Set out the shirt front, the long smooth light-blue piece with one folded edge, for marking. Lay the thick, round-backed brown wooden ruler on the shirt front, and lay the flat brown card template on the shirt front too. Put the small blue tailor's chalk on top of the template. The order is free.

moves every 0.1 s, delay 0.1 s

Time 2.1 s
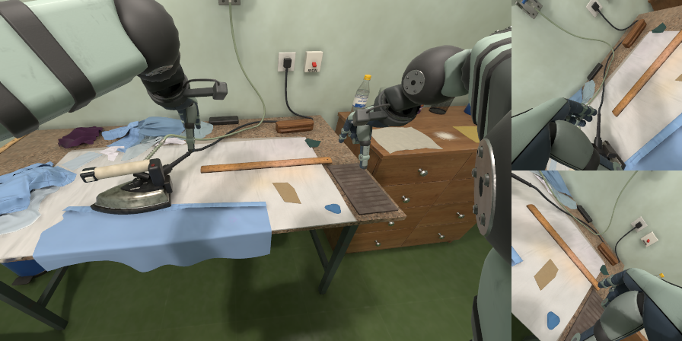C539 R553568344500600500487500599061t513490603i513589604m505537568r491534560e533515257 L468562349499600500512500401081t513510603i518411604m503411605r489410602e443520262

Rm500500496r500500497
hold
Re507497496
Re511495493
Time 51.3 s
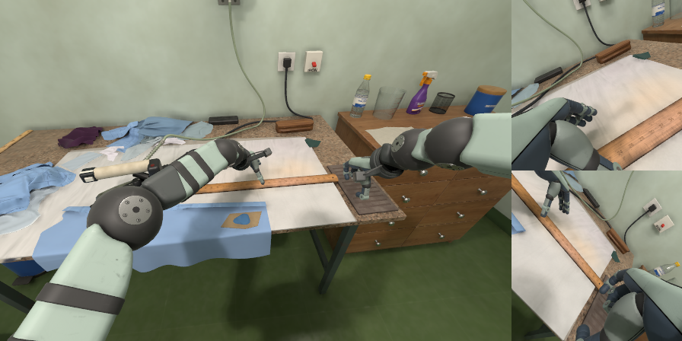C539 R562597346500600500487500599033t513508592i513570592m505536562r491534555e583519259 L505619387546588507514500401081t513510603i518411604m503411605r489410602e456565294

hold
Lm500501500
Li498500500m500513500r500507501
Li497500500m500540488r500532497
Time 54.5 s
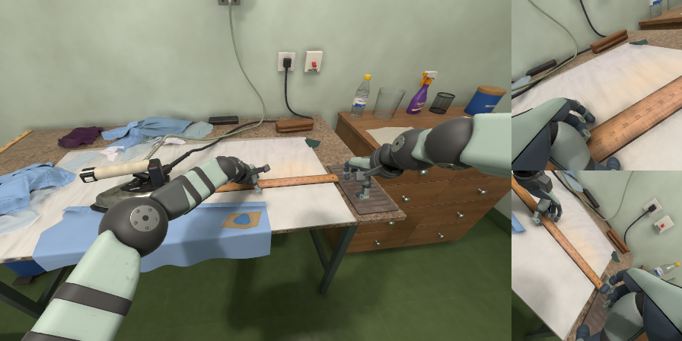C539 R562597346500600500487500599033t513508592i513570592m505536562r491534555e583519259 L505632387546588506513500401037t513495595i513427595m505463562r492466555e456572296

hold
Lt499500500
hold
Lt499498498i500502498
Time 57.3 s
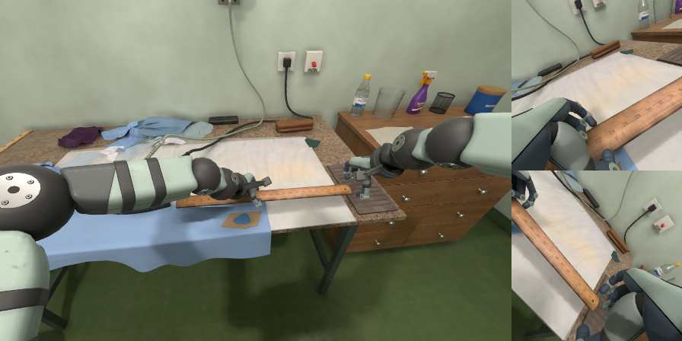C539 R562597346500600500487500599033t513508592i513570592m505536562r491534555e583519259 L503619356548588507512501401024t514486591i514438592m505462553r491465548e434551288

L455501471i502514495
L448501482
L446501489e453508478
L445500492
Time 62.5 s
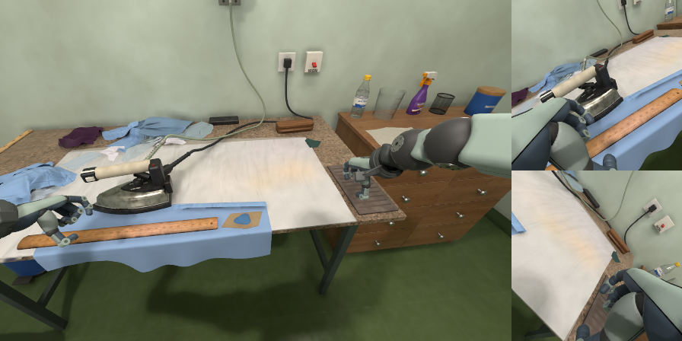C539 R562597347500600500487500599033t513508592i513570592m505536562r491534555e584519260 L411599317547588506512500401032t513492591i513430592m505464562r492466555e376570226

hold
hold
hold
hold
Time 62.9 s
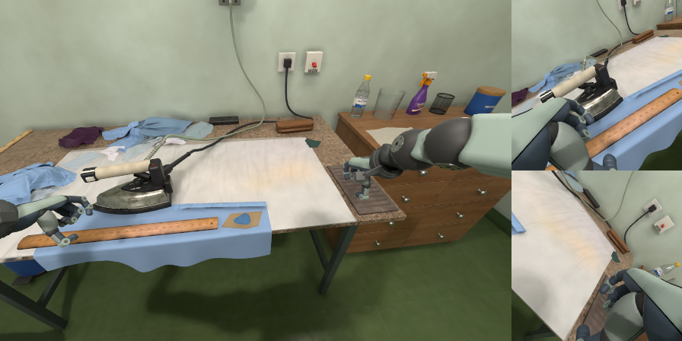C539 R562597347500600500487500599033t513508592i513570592m505536562r491534555e584519260 L411599317547588506512500401032t513492591i513430592m505464562r492466555e376570226

hold
hold
hold
hold
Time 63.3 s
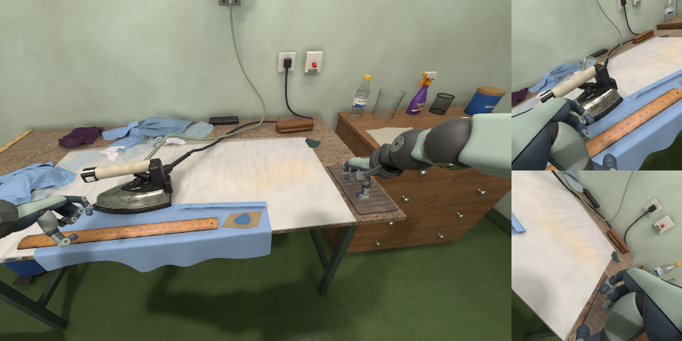C539 R562597347500600500487500599033t513508592i513570592m505536562r491534555e584519260 L411599317547588506512500401032t513492591i513430592m505464562r492466555e376570226

hold
hold
hold
hold
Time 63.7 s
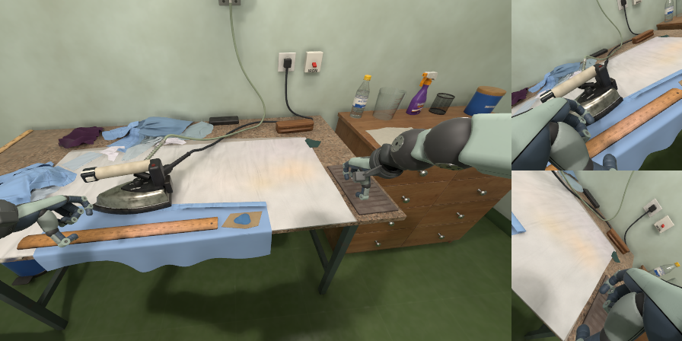C539 R562597347500600500487500599033t513508592i513570592m505536562r491534555e584519260 L411599317547588506512500401032t513492591i513430592m505464562r492466555e376570226

done
